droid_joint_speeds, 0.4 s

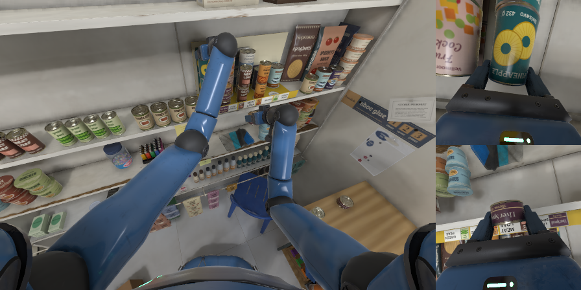R joints 1 31 113 15 -93 -11, 683 -171 401, 75 24 -62, -31 95 0, 64. L joints -23 71 63 -41 -76 31, 838 50 618, 87 33 -37, -35 94 0, 74. Torso joints 753. Base. Head 0 49. Camera 110 0 856, 66 0 -75, 0 -100 0

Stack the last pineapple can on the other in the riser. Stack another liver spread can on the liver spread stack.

[0.00, 0.00, -0.01, 0.00, 0.00, 0.00, 0.42, 0.00, 0.01, -0.03, 0.00, 0.01, 0.02, 0.09, 0.000, 0.000, 0.000, 0.000, 0.00, 0.00]
